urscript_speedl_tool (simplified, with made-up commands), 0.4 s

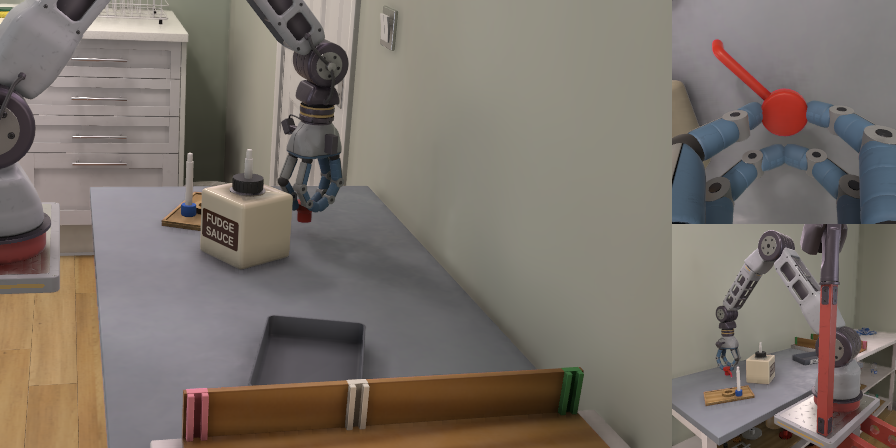R -4 540 1658, 0 100 0, 76 0 64, 30, tips 18 -22 146, 18 24 146, -18 5 140, -18 -5 140. Camera 600, 2 33 94, 100 -7 0

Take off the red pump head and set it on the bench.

speedl(in_tool([0.000, 0.000, 0.045, 0.01, 0.00, 0.04]), a=5)
rq_move(225)
set_thumb([0.000, 0.000, 0.000])
set_index([0.000, 0.000, 0.000])
set_middle([0.000, 0.000, 0.000])
set_ring([0.000, 0.000, 0.000])
